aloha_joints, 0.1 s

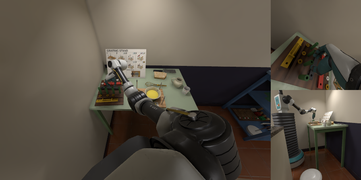R joints 46 7 63 35 -87 -52, 624 -206 980, 0 0 -100, 61 79 0, 32, tips 15 23 124, 24 70 125, 6 70 126, -10 40 67, -21 39 59. Torso joints 449. Base. Head -36 49. Camera 56 -49 1548, 53 -38 -75, -59 -81 0
[0.808, 0.119, 1.094, 0.604, -1.513, -0.899, 0.33, 0.015, 0.023, 0.124, 0.024, 0.070, 0.125, 0.006, 0.070, 0.126, -0.010, 0.040, 0.067, -0.021, 0.039, 0.059, 0.449, 0.000, 0.000, 0.000, -0.626, 0.851]

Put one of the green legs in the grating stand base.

[0.811, 0.119, 1.089, 0.604, -1.512, -0.900, 0.34, 0.015, 0.023, 0.124, 0.024, 0.070, 0.125, 0.006, 0.070, 0.125, -0.010, 0.040, 0.067, -0.021, 0.038, 0.059, 0.449, 0.000, 0.000, 0.000, -0.626, 0.851]
